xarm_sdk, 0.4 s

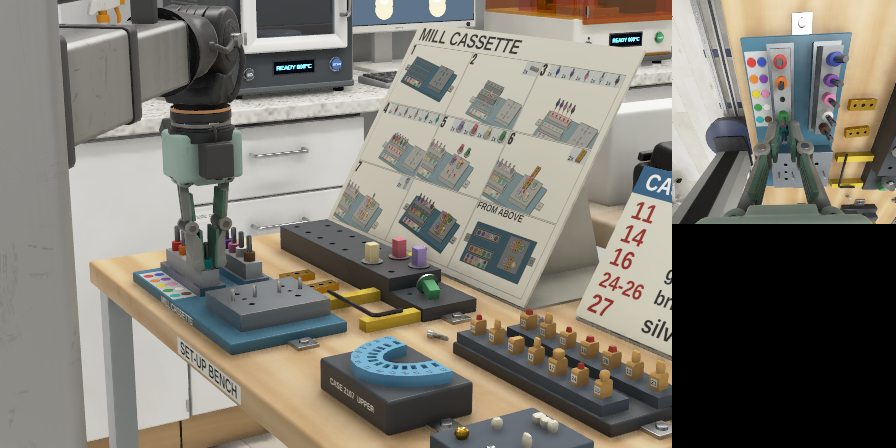R 542 -483 54, 0 0 -100, -1 -100 0, 12. Camera -529 -24 390, 84 -49 -25, -50 -86 -1
arm.set_servo_cartesian([541.5, -483.2, 53.8, 180.0, -0.1, -0.4])
arm.set_gripper_position(105)

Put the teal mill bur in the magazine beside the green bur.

arm.set_servo_cartesian([541.4, -483.0, 53.5, 180.0, 0.0, -0.4])
arm.set_gripper_position(203)
